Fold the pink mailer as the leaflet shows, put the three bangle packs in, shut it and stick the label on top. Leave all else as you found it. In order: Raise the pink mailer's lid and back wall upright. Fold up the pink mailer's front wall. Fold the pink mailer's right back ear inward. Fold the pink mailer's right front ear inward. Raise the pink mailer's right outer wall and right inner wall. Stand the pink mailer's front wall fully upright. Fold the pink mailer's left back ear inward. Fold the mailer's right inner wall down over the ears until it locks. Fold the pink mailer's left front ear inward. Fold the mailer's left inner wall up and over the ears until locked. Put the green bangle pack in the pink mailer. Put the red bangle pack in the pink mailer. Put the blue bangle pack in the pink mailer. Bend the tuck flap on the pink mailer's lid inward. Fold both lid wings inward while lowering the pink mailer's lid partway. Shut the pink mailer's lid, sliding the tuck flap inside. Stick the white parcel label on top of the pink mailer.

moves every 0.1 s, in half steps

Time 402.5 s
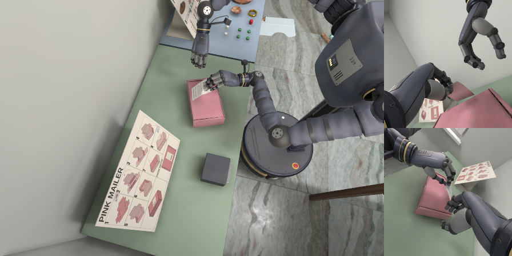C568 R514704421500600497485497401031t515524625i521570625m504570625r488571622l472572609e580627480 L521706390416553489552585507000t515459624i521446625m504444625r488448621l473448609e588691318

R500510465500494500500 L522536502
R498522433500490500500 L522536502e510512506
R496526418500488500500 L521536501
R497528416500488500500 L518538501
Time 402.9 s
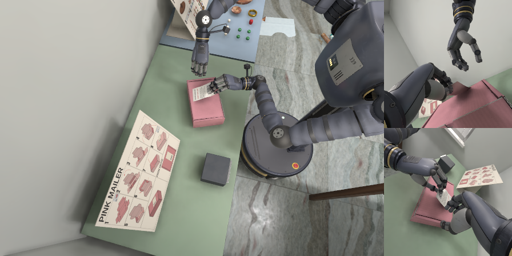C568 R514708409500600497492497400031t515524625i521570625m504570625r488571622l472572609e575630472 L526714391416553489552585507000t515459624i521446625m504444625r488448621l473448609e591694319

R499528420500488500500 L515538502
R500534423500488500500 L512536503
R502546431500486500500 L508522502
R504556444499488502500 L503508499
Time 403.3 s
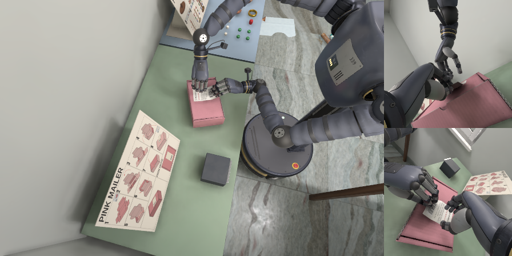C568 R514716392501600497502497400031t515524625i521570625m504570625r488571622l472572609e568636459 L529721391416553489552585507000t515459624i521446625m504444625r488448621l473448609e594697320

R504550467499494502500
R501536491 L500500500
R501528503
R503532502 Li500501500
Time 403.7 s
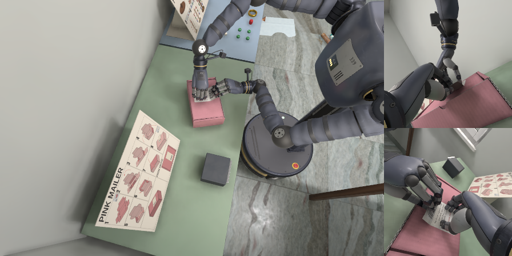C568 R514723388500600496504496400030t516525624i521570625m504570625r488571622l472572609e567641455 L529721391416553489553585507000t515460624i521447625m504444625r488447621l473448609e594697320

R503532502t499498500 Lt500498499
Lt500498499i500498500m500499500r500499500l500499500
Rt498498501 Lt500500499i500497500m500497500r500498500l500497500
Lt500501499i500495500m500496500r500496500l500496500
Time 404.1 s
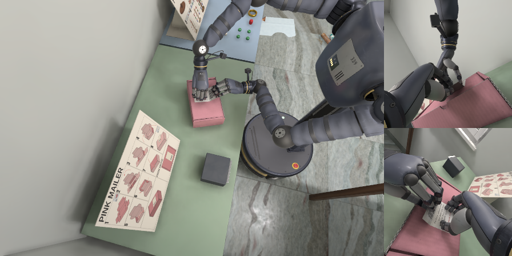C568 R514724388499600497504497400031t516524623i521570625m504570625r488571622l472572609e567642454 L529721391416553489552585507003t515463624i521446624m504443625r488447621l473446609e594697320

Rt499506500i500496500m500498500 Lt500502499i500496500r500496500l500496500
Rt500512498i500493499m500496499
Rt500515497i500492498
Rt500512498i500497499
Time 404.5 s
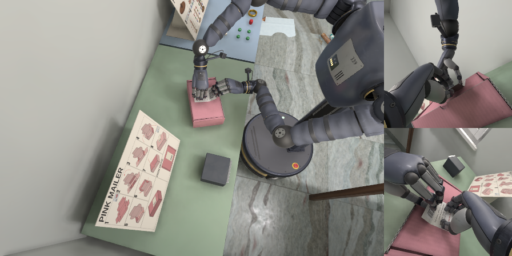C568 R514724389499600498504498400022t517527623i521563624m504567624r488571622l472572609e567641455 L529721391416553489552585507010t514466624i521442624m504440625r488443621l473443609e594697320

Rt499507499i500501500m500501500 Lt502497500
Rt499503500i500504501 L500500500
Rt499501501i500504501m500502501 L509500501
Rt498500501i500503501m500502501 L518502501t502497499
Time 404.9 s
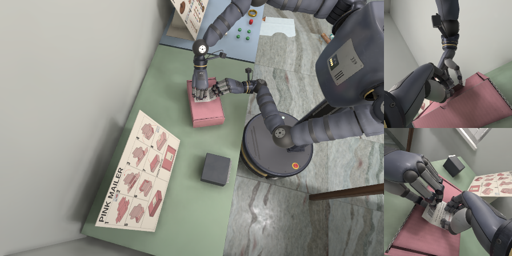C568 R514724389499600498504498400024t517528623i521566625m504567624r488571622l472572609e567642455 L530721391416553489552585507010t515467625i521442624m504440625r488443621l473442609e594697320

Rt498500501i500503501 L525500506
Rt497499501 L529496506t501495498e502502504
Ri500502500m500502501 L531496507t501495498e501502503
R501530503t496497501 L523500505t499501500i500499500r500497500l500494500
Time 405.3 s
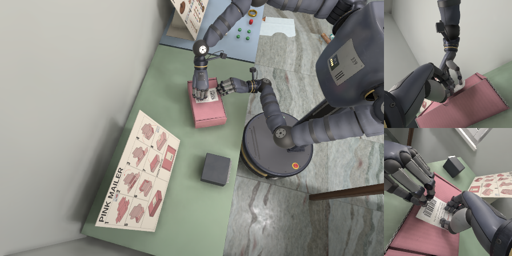C568 R515724388499600497504497400024t519528623i521567625m504568625r488571622l472572609e567642455 L536720392416553489552585507006t516462623i521442624m504440625r488443621l473442609e595698320

L509504501t499504501i500498501
Lr500497500
Ll500499500
Ri500501500 Lm500499500
hold
Rt496496501
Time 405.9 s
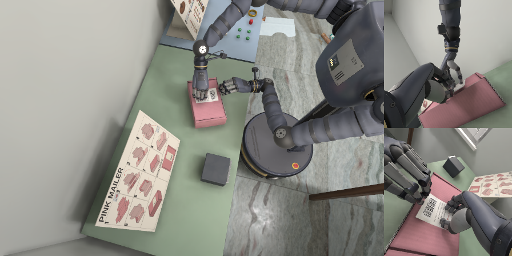C568 R515724388499600497504497400025t519528623i521569625m504568625r488571622l472572609e567642455 L538720392416553489552585507011t515466624i521440625m504439625r488439621l473437609e595699320

L493504500
Rt496497501 L491506499
Rt497498501i500499500 L491506499
Rt497500501
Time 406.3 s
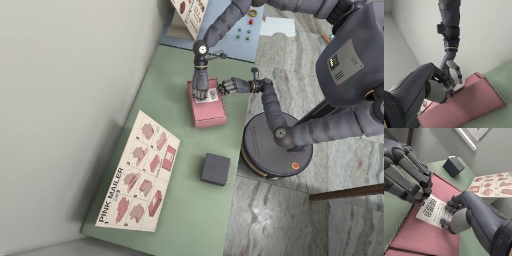C568 R515724388499600497504497400025t519528623i521569625m504567624r488571622l472572609e567642455 L537721392416553489552585507011t515466624i521440625m504439625r488439621l473437609e595699320

hold
Rt497499501
R501528503t496498501 L496502500t500503500i500497500m500497500r500497500l500497500
R501510503t496497501 L517494487500504493500t500512500i500488500m500489500r500490500l500491500e511510474
R503486502 L542480469500510488500t500520500i500481500m500485500r500487500l500485501e519516441
